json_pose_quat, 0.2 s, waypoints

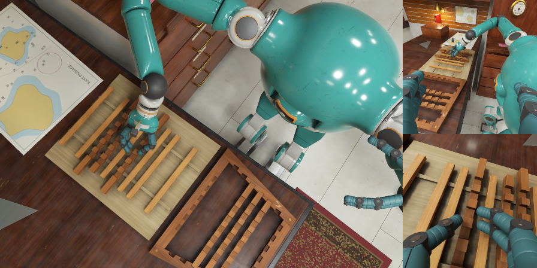R 528 -304 843, 63 8 -77, 32 -93 16, 20, tips 0 -20 145, 12 18 147, -12 18 147. L 267 204 1128, 19 -91 -38, -98 -21 3, 126, tips 0 75 145, 12 -74 147, -12 -74 147. Base. Camera 601 21 1836, -23 -19 -95, -64 77 0
{"right": {"position": [0.528, -0.304, 0.843], "rotation": [0.022, 0.925, 0.180, 0.335], "gripper": 0.020, "thumb": [0.000, -0.020, 0.145], "index": [0.012, 0.018, 0.147], "middle": [-0.012, 0.018, 0.147]}, "left": {"position": [0.267, 0.204, 1.128], "rotation": [0.359, 0.652, -0.514, 0.426], "gripper": 0.126, "thumb": [0.000, 0.075, 0.145], "index": [0.012, -0.074, 0.147], "middle": [-0.012, -0.074, 0.147]}, "base": [0.000, 0.000, 0.000]}

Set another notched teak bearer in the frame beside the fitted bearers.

{"right": {"position": [0.529, -0.303, 0.831], "rotation": [0.020, 0.927, 0.180, 0.329], "gripper": 0.021}}
